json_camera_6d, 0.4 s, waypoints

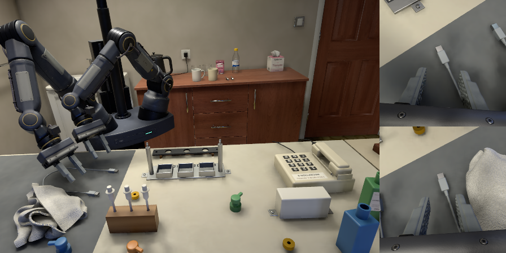R -374 160 819, 63 78 3, -46 40 -79, 35. L -336 99 942, 51 86 -7, -67 35 -65, 44. Base. Camera 1333, -6 -91 -42
{"right": {"position": [-0.374, 0.160, 0.819], "rotation": [0.630, -0.486, -0.606, -0.455, 0.402, -0.794], "gripper": 0.035}, "left": {"position": [-0.336, 0.099, 0.942], "rotation": [0.537, -0.379, -0.754, -0.671, 0.351, -0.654], "gripper": 0.044}, "base": [0.000, 0.000, 0.000]}

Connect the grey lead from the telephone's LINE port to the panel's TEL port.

{"right": {"position": [-0.331, 0.213, 0.819], "rotation": [0.621, -0.477, -0.622, -0.475, 0.401, -0.783], "gripper": 0.035}, "left": {"position": [-0.299, 0.158, 0.934], "rotation": [0.524, -0.378, -0.764, -0.686, 0.345, -0.641], "gripper": 0.044}, "base": [0.000, 0.000, 0.000]}
